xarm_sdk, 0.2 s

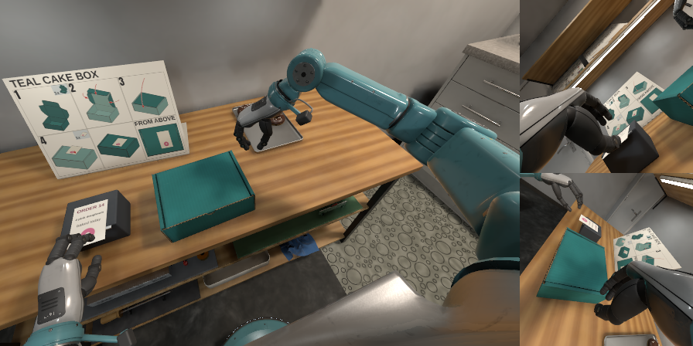R 535 -164 159, 0 0 -100, 47 88 0, 18, tips 15 32 123, 21 66 125, 4 65 125. L 412 235 116, 81 0 -59, -59 1 -81, 32, tips 15 -23 124, 21 -70 125, 4 -70 125. Base. Camera 155 -28 536, 59 -24 -77, -37 -93 0
right.set_servo_cartesian([535.0, -164.1, 158.9, 179.8, 0.2, 152.2])
right.set_gripper_position(163)
right.move_thumb(15.4, 32.2, 123.1)
right.move_index(20.8, 66.3, 124.9)
right.move_middle(4.1, 64.9, 124.8)
left.set_servo_cartesian([412.2, 235.3, 115.5, -126.2, 0.5, -90.1])
left.set_gripper_position(282)
left.move_thumb(15.1, -23.4, 124.1)
left.move_index(21.0, -70.4, 125.3)
left.move_middle(4.1, -70.0, 125.0)
base.move(0.0, 0.0, 0.0)

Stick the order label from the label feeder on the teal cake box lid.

right.set_servo_cartesian([535.0, -164.1, 157.9, 179.8, 0.2, 152.2])
right.set_gripper_position(217)
right.move_thumb(15.2, 26.6, 123.8)
right.move_index(20.9, 66.6, 125.1)
right.move_middle(4.3, 66.9, 124.9)
left.set_servo_cartesian([405.5, 267.3, 95.9, -120.5, -0.2, -90.1])
left.set_gripper_position(278)
left.move_thumb(15.1, -23.7, 124.5)
left.move_middle(3.8, -69.4, 125.1)
